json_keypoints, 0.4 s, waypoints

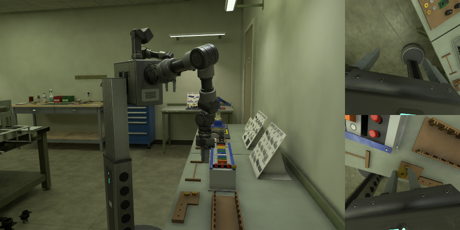R 139 -569 179, 0 0 -100, -16 -99 0, 26. L 520 362 478, 0 0 -100, 0 -100 0, 110. Base. Camera -685 -1577 605, 53 84 -15, 84 -53 -2
{"right": {"points": [138.8, -569.0, 299.4, 142.1, -546.4, 179.4, 134.9, -591.7, 179.4]}, "left": {"points": [520.0, 361.4, 598.1, 520.1, 296.5, 478.1, 520.0, 426.5, 478.2]}, "base": [0.0, 0.0, 0.000]}

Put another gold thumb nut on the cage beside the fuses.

{"right": {"points": [191.3, -551.4, 299.6, 186.3, -542.0, 179.6, 196.2, -559.5, 179.5]}, "left": {"points": [520.3, 361.6, 597.9, 520.4, 296.6, 477.9, 520.2, 426.6, 477.9]}}
